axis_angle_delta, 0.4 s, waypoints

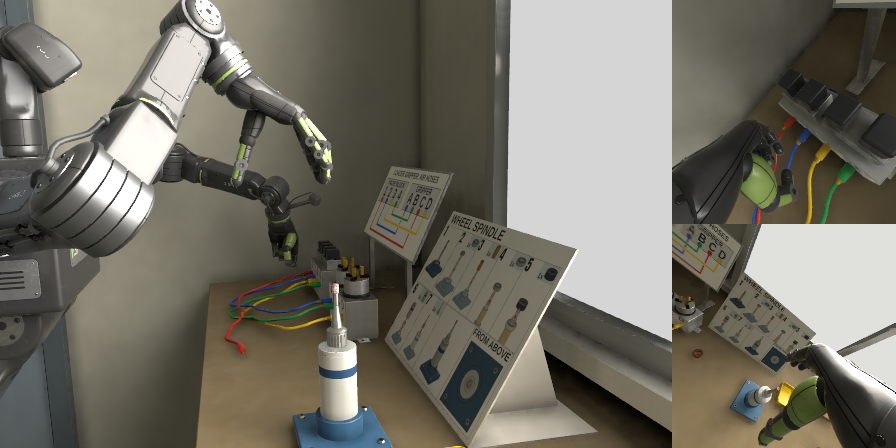R 430 -262 369, 0 0 -100, 100 0 0, 96, tips 15 -12 123, 21 106 124, 4 106 125, -13 107 122, -28 104 102. L 518 418 76, -1 -25 -97, -28 -93 24, 12, tips 18 -27 106, 17 -66 107, 6 -43 74, -10 -40 66, -21 -39 60. Base. Camera 353 -1050 418, 19 97 -15, 98 -20 -3

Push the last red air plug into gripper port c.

right position: 0.1 -0.1 -0.1
left position: -6.1 -15.1 -0.5; rotation: 0.01 -0.27 -0.96 25.7; gripper: 1.2; thumb: 0.0 0.0 0.0; index: 0.0 0.0 0.0; middle: 0.0 0.0 0.0; ring: 0.0 0.0 0.0; little: 0.0 0.0 0.0
base: 0.0 0.0 0.0
